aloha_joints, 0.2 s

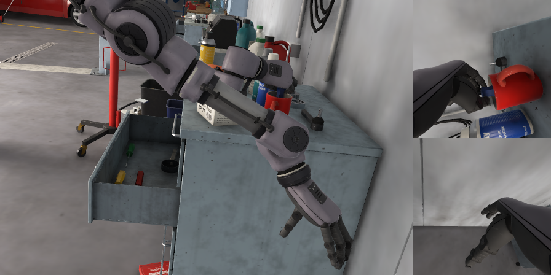R joints 51 -23 12 137 34 -137, 616 93 284, 0 0 -100, 100 0 0, 96, tips 15 -12 123, 26 105 124, 5 106 125, -16 106 122, -40 102 103. L joints -20 25 111 -49 -73 19, 335 542 466, -20 86 -47, -95 -28 -12, 16, tips 15 -32 124, 22 -67 125, 5 -60 125, -12 -43 56, -28 -40 50. Torso joints 592. Base. Camera 728 -592 739, -45 81 -37, 85 52 11
[-0.352, 0.432, 1.939, -0.852, -1.283, 0.329, 0.17, 0.015, -0.032, 0.124, 0.022, -0.067, 0.125, 0.005, -0.060, 0.125, -0.012, -0.043, 0.056, -0.028, -0.040, 0.050, 0.889, -0.402, 0.201, 2.398, 0.597, -2.390, 1.00, 0.015, -0.012, 0.123, 0.026, 0.105, 0.124, 0.005, 0.106, 0.125, -0.016, 0.106, 0.122, -0.040, 0.102, 0.103, 0.592, 0.000, 0.000, 0.000]

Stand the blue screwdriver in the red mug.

[-0.353, 0.426, 1.925, -0.860, -1.270, 0.340, 0.02, 0.019, -0.062, 0.111, 0.020, -0.043, 0.116, 0.005, -0.047, 0.118, -0.012, -0.043, 0.056, -0.028, -0.041, 0.050, 0.889, -0.402, 0.201, 2.399, 0.597, -2.390, 1.00, 0.015, -0.012, 0.123, 0.026, 0.105, 0.124, 0.005, 0.106, 0.125, -0.016, 0.106, 0.122, -0.040, 0.102, 0.103, 0.592, 0.000, 0.000, 0.000]
